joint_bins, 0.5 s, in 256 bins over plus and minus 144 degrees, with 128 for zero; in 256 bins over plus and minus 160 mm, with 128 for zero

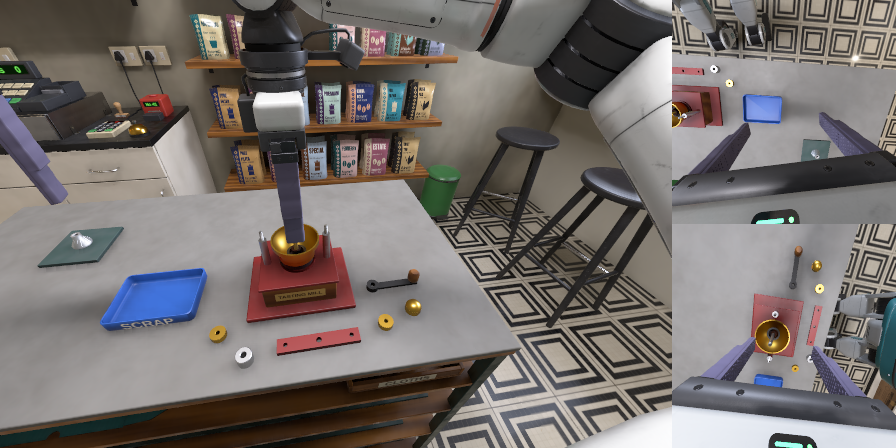R joints 119 20 -98 81 117 -97 -19, 473 -81 205, -1 0 -100, -98 19 1, 104. L joints 130 32 -115 64 -60 103 -152, 530 270 264, 0 0 -100, 0 100 0, 128. Torso joints 313. Base. Camera 151 -30 434, 73 -27 -63, -35 -94 0

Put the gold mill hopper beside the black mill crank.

127 126 127 122 127 127 124 208 128 128 128 128 128 128 128 255 128 128 128 128
